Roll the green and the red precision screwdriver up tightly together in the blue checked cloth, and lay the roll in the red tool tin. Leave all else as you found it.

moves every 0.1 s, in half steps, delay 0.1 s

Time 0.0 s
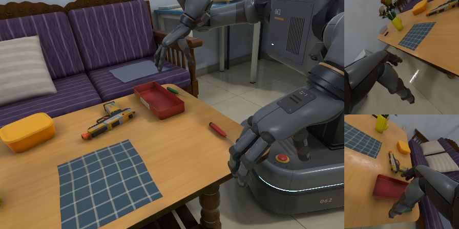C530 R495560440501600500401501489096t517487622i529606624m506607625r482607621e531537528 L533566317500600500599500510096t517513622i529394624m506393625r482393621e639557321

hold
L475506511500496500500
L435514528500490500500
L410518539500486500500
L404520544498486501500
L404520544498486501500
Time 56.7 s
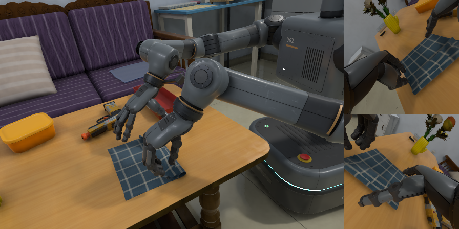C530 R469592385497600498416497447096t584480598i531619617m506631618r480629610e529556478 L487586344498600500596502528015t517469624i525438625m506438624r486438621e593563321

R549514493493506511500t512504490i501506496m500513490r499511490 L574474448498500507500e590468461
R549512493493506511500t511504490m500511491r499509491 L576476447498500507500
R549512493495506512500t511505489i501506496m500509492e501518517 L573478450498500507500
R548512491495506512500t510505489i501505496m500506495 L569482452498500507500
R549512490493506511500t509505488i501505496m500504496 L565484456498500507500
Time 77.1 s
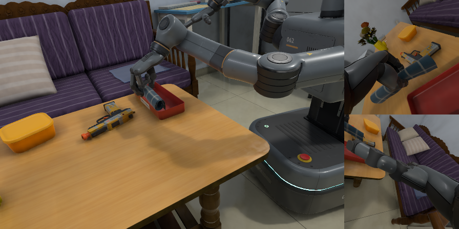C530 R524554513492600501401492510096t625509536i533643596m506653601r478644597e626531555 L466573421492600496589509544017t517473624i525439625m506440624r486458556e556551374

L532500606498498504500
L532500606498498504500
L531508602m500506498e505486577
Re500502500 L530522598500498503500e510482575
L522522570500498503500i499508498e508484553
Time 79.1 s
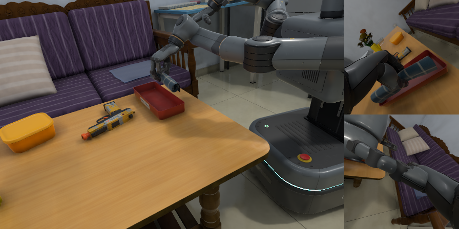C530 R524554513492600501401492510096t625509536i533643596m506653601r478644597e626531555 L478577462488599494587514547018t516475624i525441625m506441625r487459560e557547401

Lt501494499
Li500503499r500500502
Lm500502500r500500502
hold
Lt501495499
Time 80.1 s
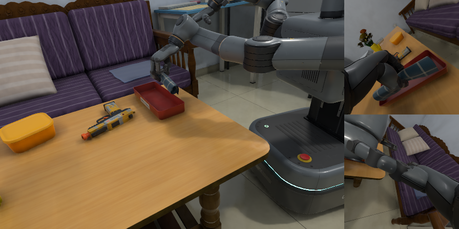C530 R524554513492600501401492510096t625509536i533643596m506653601r478644597e626531555 L478577462488599494587514547017t516475624i525441625m506441625r487460565e557547401

hold
hold
hold
hold
hold
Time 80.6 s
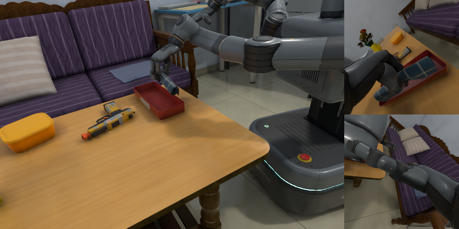C530 R524554513492600501401492510096t625509536i533643596m506653601r478644597e626531555 L478577462488599494587514547017t517474624i525441625m506441625r487460565e557547401

hold
hold
hold
hold
hold
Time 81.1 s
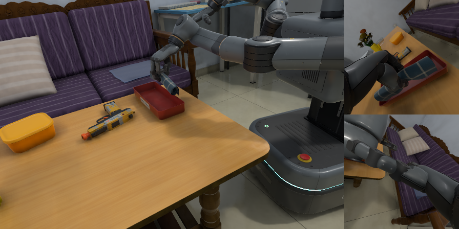C530 R524554513492600501401492510096t625509536i533643596m506653601r478644597e626531555 L478577462488599494587514547017t517474624i525442625m506441625r487460565e557547401

hold
L477504485495500509500e499488493
L456510472491502521500e495488488
Re500498500 L445514465488502523500e497500487
L450518469488502523500
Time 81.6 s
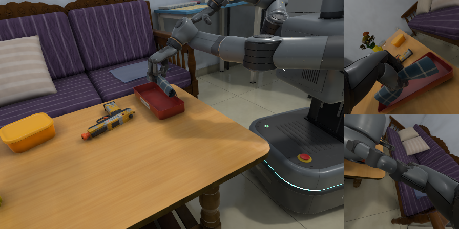C530 R524554513492600501401492510096t625509536i533643596m506653601r478644597e626531555 L475578459483598491586519546017t517474624i525442625m506441625r487460565e557546400

L459524477490502522500
L476524487491502518500
L493532495495500512500
L505536503e497504500
L514532507502500499500e496492498
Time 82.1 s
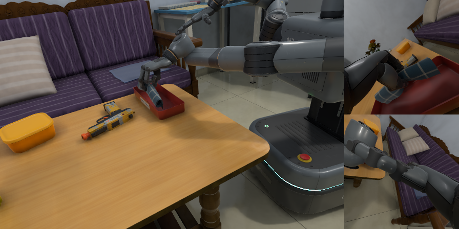C530 R524554513492600501401492510096t625509536i533643596m506653601r478644597e626532555 L464585453465592482582539542017t517474624i525442625m506441625r487460565e556550399

L516524507505500493500e496496498
L515520508507500486500
L514520507509500482500
L512518505510500478500
L511516504513500476500e498490501
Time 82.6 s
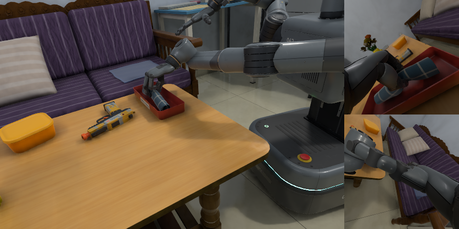C530 R524554513492600501401492510096t625509536i533643596m506653601r478644597e626532555 L468592455472595486584531544017t517474624i525442625m506441625r487460565e556550398

Re500498500 L507516502513500476500e501482504
Re500500500 L504512502512500477500e502482509
L503508503507500484500
hold
hold
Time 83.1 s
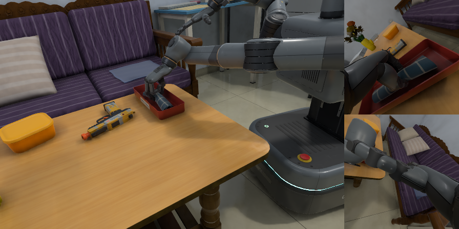C530 R524554513492600501401492510096t625509536i533643596m506653601r478644597e626532555 L470596456492600496588509546016t517474624i525442625m506441625r487460565e557547400

L500500500
hold
hold
hold
hold
hold
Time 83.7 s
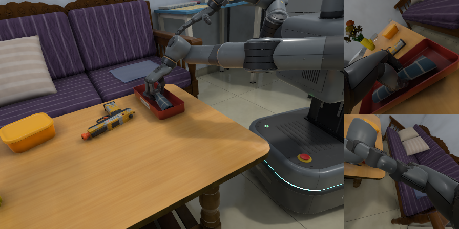C530 R524554513492600501401492510096t625509536i533643596m506653601r478644597e626532555 L470596456492600496588509546016t517474624i525442625m506441625r487460565e557547400

hold
Lt500497499i500499500m500499499
Lt500502500i501491501m500491500r500500501
Lt500507500i501485500m500485500
L499500498t500509500i501485500m500485500r500500501
Li501491499
hold
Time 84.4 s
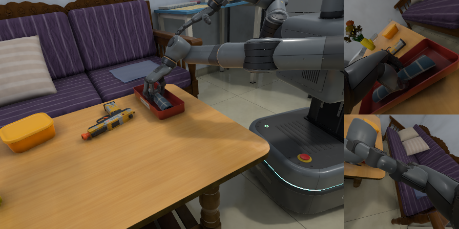C530 R524554513492600501401492510096t625509536i533643596m506653601r478644597e626532555 L470596456492600496588509546031t517478624i526430625m506430625r487460566e557547400

hold
hold
hold
hold
L502490499e500484494
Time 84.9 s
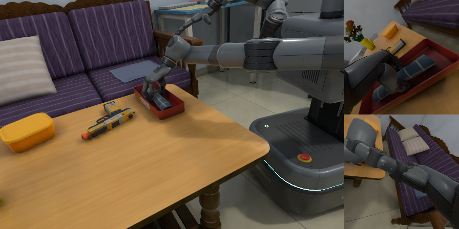C530 R524554513492600501401492510096t625509536i533643596m506653601r478644597e626532555 L470596456492600496588509546042t516483624i526424625m506424625r487460566e557547400

L500476500e502474499
L500468500e503472500
L501466502e503478500
L500456500e504476499
L500440500
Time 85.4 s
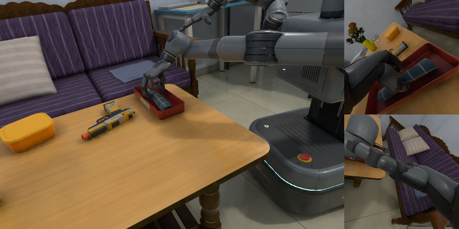C530 R524554513492600501401492510096t625509536i533643596m506653601r478644597e626532555 L470590456492600496588509546043t516483624i526424625m506424625r487460566e557542400

L500430500
L500428500
L500432500
L500446500
L502468499
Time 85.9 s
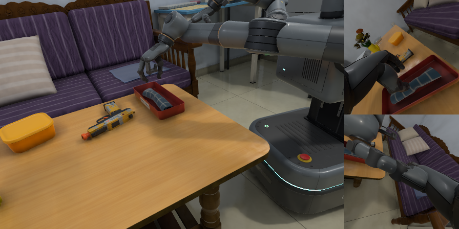C530 R524554513492600501401492510096t625509536i533643596m506653601r478644597e626532555 L470573456492600496588509546043t516483624i526424625m506424625r487460566e558534402

L500486500
hold
hold
hold
hold
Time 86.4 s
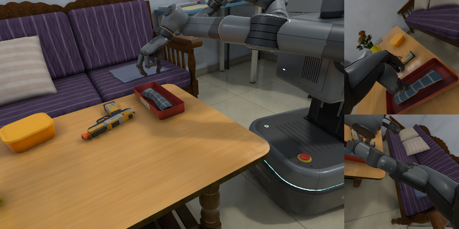C530 R524554513492600501401492510096t625509536i533643596m506653601r478644597e626532555 L470568456492600496588509546043t516483624i526424625m506424625r487460566e559533403

hold
hold
hold
hold
hold
